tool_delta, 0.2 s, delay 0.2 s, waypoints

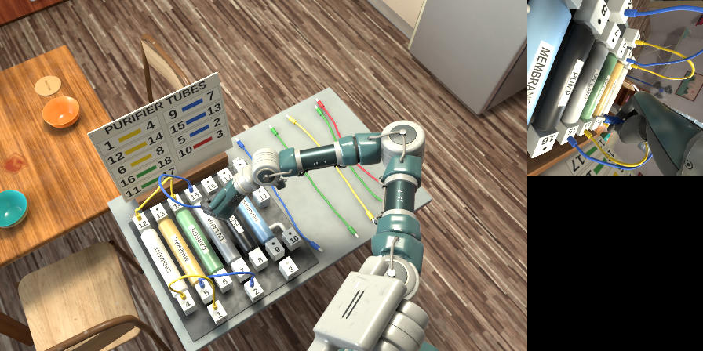R -161 1147 583, -75 53 39, -23 34 -91, 0, tips 9 55 117, 20 37 117, 6 45 62, -10 44 56, -22 42 51. Base. Camera 2092, 0 87 50, 100 1 0

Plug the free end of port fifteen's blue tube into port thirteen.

R572462438492522497501t511522486i505483487m500500500r499500499l500500500 B500500500
